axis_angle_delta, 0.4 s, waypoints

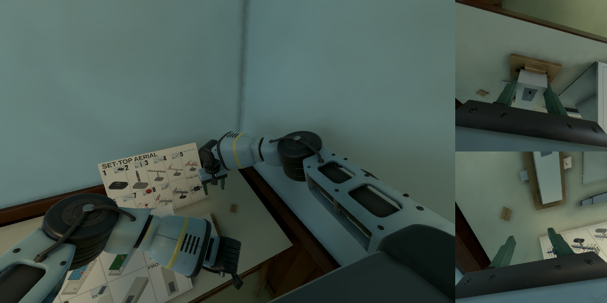R 581 -115 142, 0 -1 -100, -9 100 -1, 66. L 376 -65 45, 45 5 -89, -9 100 1, 51. Base. Camera 117 -27 667, 79 -25 -56, -31 -95 0

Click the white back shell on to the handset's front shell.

right position: 0.0 0.0 0.1; rotation: 0.08 -0.98 -0.19 0.1
left position: 0.0 0.0 0.3; gripper: 4.1
base: 0.0 0.0 0.0
